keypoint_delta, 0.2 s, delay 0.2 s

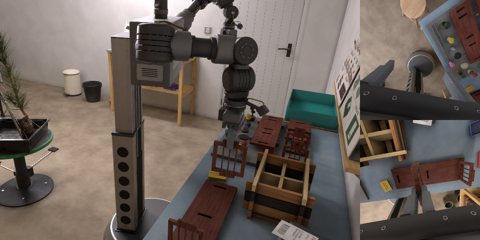R 176 433 818, 0 100 0, -34 0 -94, 9. L 282 308 1724, 0 100 0, 35 0 -94, 110. Base. Camera 732, 2 40 92, 100 -4 0

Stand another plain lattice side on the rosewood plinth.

R501499502498500491504500508 L499500502500500500500500500 B500500455
